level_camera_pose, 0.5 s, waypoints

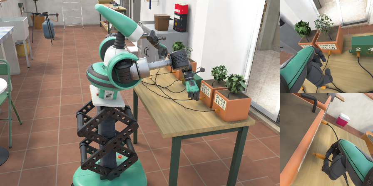R 379 726 1468, 18 98 2, 12 0 -99, 0, tips 17 36 107, 19 53 108, 6 45 62, -10 43 56, -22 42 51. L 194 566 1870, 15 98 -14, -65 -1 -76, 12, tips 18 -28 107, 17 -66 108, 7 -43 75, -10 -40 66, -21 -39 59. Base. Camera 758, 1 42 91, 100 -1 0
R595682617518598502512500401000t500500500i500500500m500500500r500500500l500500500 L548642718515598486435499424012t500500500i500500500m500500500r500500500l500500500 B500500500

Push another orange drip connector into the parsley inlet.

R598681618518598502513500401000t502512494i502490494m500500499 L548642717515598486435499424012t500501499i500500501m500500499l499500500
